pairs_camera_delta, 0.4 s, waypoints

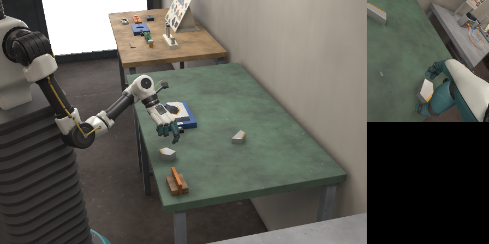R -63 58 1659, 3 88 48, 74 30 -60, 67, tips 15 6 124, 24 88 125, 6 88 125, -10 40 66, -22 39 59. Base. Camera 918, -3 -88 -48

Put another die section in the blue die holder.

position x=-2 y=+33 z=-21 rotation rx=+0.2 ry=-2.5 rz=-1.3 grip=-1 thumb thumb_x=+0 thumb_y=+0 thumb_z=+0 index index_x=+0 index_y=+0 index_z=+0 middle middle_x=+0 middle_y=+0 middle_z=+0 ring ring_x=+0 ring_y=+0 ring_z=+0 little little_x=+0 little_y=+0 little_z=+0 | base forward=+0 left=+0 turn_left=+0.0
